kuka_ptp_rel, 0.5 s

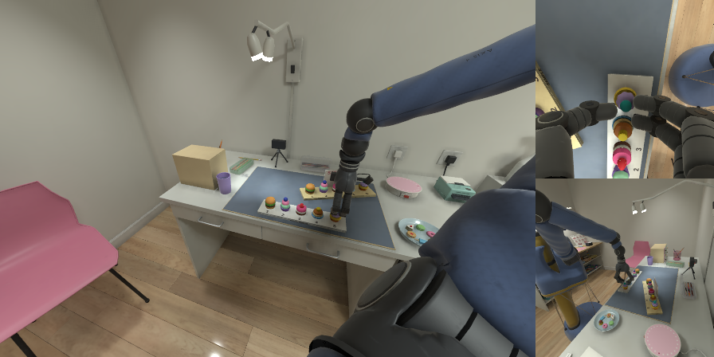R joints 16 129 -29 135 -56 20 1, 385 -598 75, 1 0 -100, -57 82 0, 20, tips 0 -22 159, 15 20 160, -15 21 160. Torso joints 446. Base. Head -37 31. Camera 124 -62 535, 68 -52 -52, -60 -80 0

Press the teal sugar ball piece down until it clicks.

PTP_REL {A1 0.29, A2 0.45, A3 0.35, A4 -0.15, A5 -0.22, A6 0.82, A7 -0.10}
GRIP(19.8)
